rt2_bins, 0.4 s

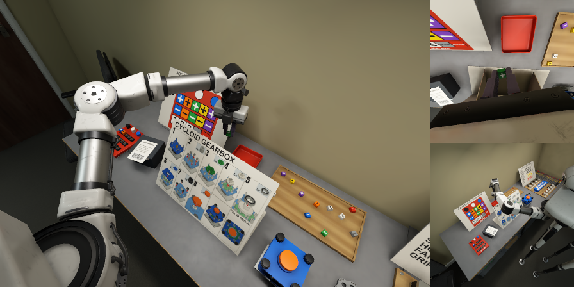R 785 96 209, 1 -1 -100, 30 -96 2, 17. Base. Camera 336 -193 727, 53 42 -74, 64 -77 2

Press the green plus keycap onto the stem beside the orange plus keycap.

0 119 212 148 128 129 184 233 128 128 128
